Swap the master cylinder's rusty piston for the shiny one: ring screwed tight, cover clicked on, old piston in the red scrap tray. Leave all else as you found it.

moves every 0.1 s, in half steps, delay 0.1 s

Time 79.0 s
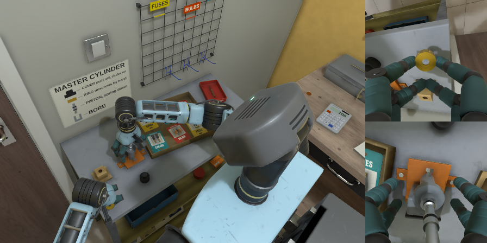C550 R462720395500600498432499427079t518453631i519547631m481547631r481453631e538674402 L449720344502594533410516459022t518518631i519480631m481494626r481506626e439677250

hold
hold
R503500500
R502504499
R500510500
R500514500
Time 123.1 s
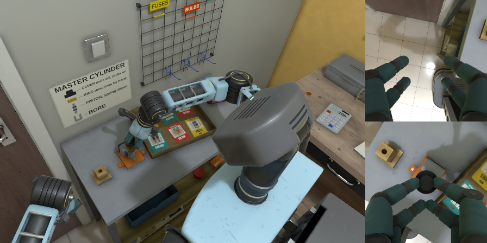C550 R468699391467594510531500595016t518485630i519516631m481506627r481493627e554655419 L423695321476596516566504575049t519533631i519467631m481467631r481533631e436645236

hold
R502500499
R502506499
R502510499
R502512499
R502514499
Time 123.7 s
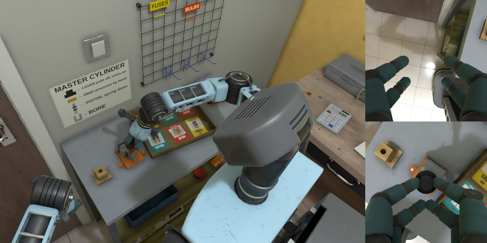C550 R467701391467594510531500595016t518485630i519516631m481506627r481493627e554656419 L423695321476596516566504575049t519533631i519467631m481467631r481533631e436646236

R503514500
R503514500
R503514500
R503514500
R504514499
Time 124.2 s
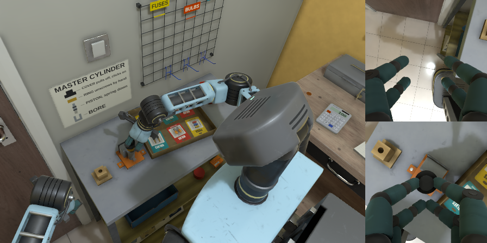C550 R467704391467594511531500595016t518485630i519516631m481506627r481493627e554657418 L423695321476596516566504575049t519533631i519467631m481467631r481533631e436645236

R504514499
R503514500
R503514500
R502514499
R502514499
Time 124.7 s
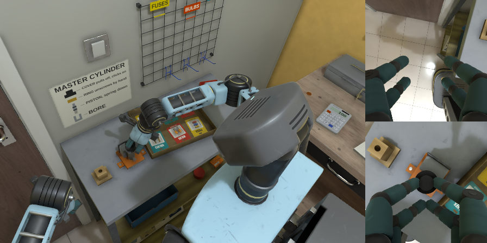C550 R467707391467594510531500595016t518485630i519516631m481506627r481493627e555658418 L423695321476596516566504575049t519533631i519467631m481467631r481533631e436645236

R502514499
R503514500
R503518500
R503522500
R503522500
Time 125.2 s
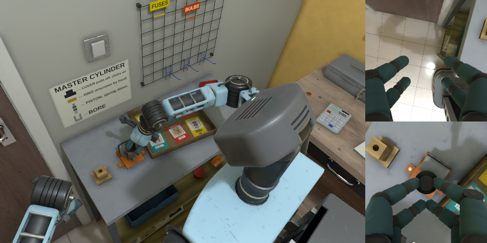C550 R467708391466593511531500595016t518485630i519516631m481506627r481493627e555659418 L423694321476596516566504575049t519533631i519467631m481467631r481533631e436645236

R503522500
hold
hold
R503510500t500506498i500490497m500498499r500502499
R503498500t500502500i500497500m500499500r500501500
R503490500t500499500i500501500m500501500r500499500
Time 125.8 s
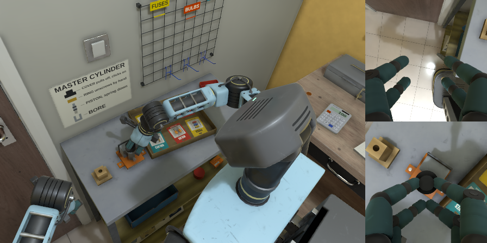C550 R467708391465593511531500595016t519485630i519517630m481506627r481493628e555659418 L423695321476596516566504575049t519533631i519467631m481467631r481533631e436646236

R503478500t500496500i500504500m500504500r500496500
R504454499t500495500i500506500m500507501r500493501
R512432495t500485500i500515500m500519502r500482502
R544424486t500487501i500511501m500519503r500482503
R576426475t500491500m500516502r500484502
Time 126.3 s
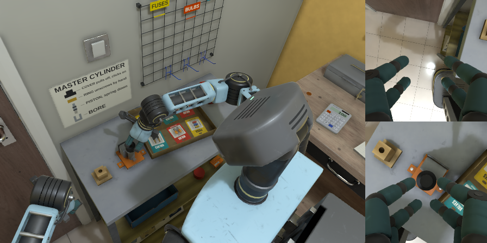C550 R468701391467594510531500595036t519474631i519526631m481517629r481482629e555657419 L422695321476596516566504575049t519533631i519467631m481467631r481533631e436646236

R602436468m500510501
R612448465i500501500 L503498500
R600462470
R577474476
R548484485
